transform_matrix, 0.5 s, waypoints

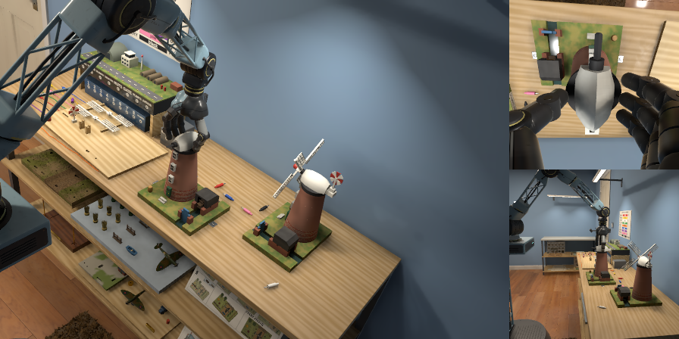R 732 -11 249, 0 5 -100, 2 100 5, 72, tips 0 -49 176, 30 45 178, 0 47 178, -30 47 178. Base. Camera -250 -865 1106, 70 41 -58, 60 -78 18
matrix: -1.000 0.019 0.000 0.732 0.019 0.999 0.049 -0.011 0.001 0.049 -0.999 0.249; gripper: 0.072; thumb: 0.000 -0.049 0.176; index: 0.030 0.045 0.178; middle: 0.000 0.047 0.178; ring: -0.030 0.047 0.178
base: 0.000 0.000 0.000

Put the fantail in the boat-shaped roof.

matrix: -1.000 0.019 0.000 0.733 0.019 0.999 0.049 -0.011 0.001 0.049 -0.999 0.257; gripper: 0.073; thumb: 0.000 -0.050 0.176; index: 0.030 0.047 0.178; ring: -0.030 0.048 0.178
